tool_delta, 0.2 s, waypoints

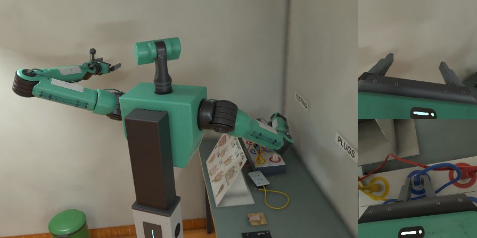R 380 1080 1853, -59 80 -3, -5 0 100, 28. L -423 529 1944, 41 7 91, 88 22 -41, 110. Base. Camera 1165, -3 42 91, 100 7 0

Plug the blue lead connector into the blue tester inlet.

R499501487500500500500 L500500500500500500500 B500500500
